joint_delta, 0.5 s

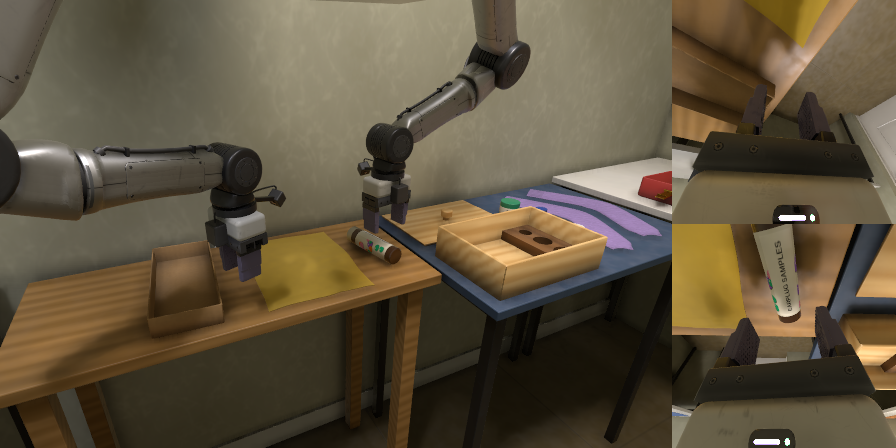R joints 33 45 -110 118 19 -68 86, 161 -187 850, 0 0 -100, 20 -98 0, 70. L joints -22 35 -55 121 0 -81 -8, 86 147 858, 0 0 -100, -94 -35 0, 41. Torso joints 560. Base. Camera -525 254 1203, 83 -39 -41, -43 -91 0

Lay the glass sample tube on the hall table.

R513455501388539568466500 L499501500503500498501500 T499 B500500500
